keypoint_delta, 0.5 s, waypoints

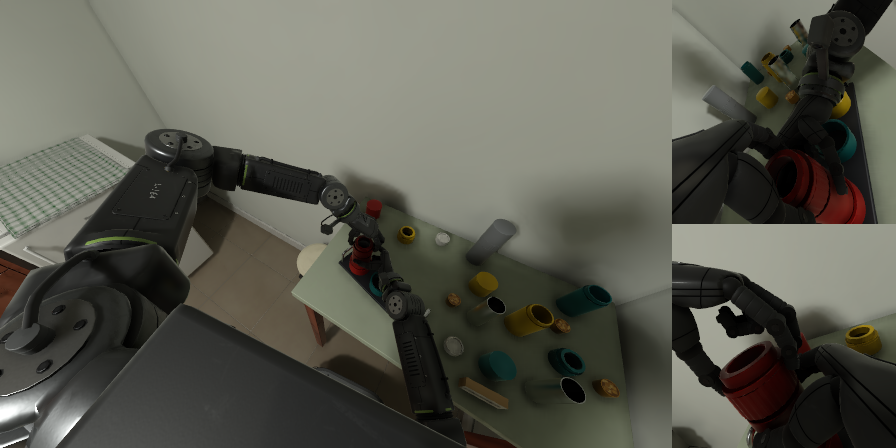R 80 589 352, -77 35 53, 57 0 82, 51, tips 14 7 105, 19 70 105, 5 71 105, -9 36 47, -18 35 42. L 80 544 353, 0 100 1, -97 0 22, 55, tips 13 -5 105, 21 -73 105, 5 -72 105, -8 -33 50, -18 -34 45. Base. Head 23 52. Camera 679, 0 78 62, 100 0 0

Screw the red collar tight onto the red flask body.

R500500500509500511492500487t501532493i500484498m499485496r500500500l500500500 L500500501486500489513500507t498506500i499493500m500493500r500500502l500500501 B500500500
